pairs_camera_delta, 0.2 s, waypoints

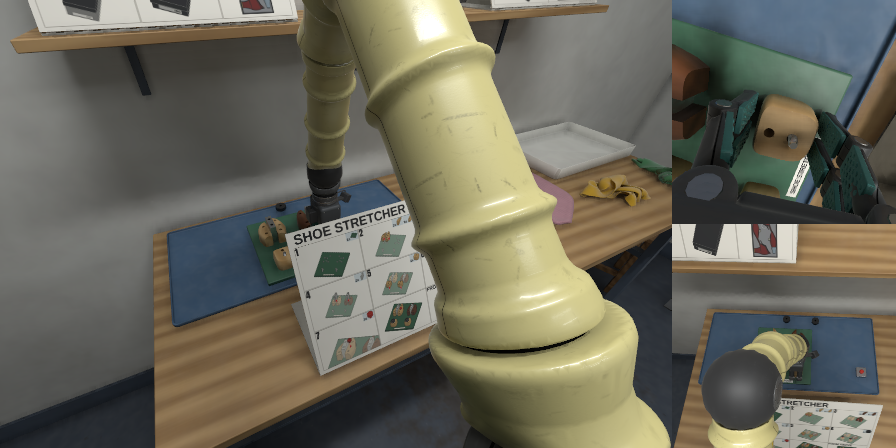R -28 53 873, 0 78 62, 42 57 -71, 63. Base. Head -31 39. Camera 638, 0 -77 -63

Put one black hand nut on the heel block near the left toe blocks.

position x=-1 y=-24 z=-17 rotation rx=+0.0 ry=-1.2 rz=-0.9 | base forward=+0 left=+0 turn_left=+0.0
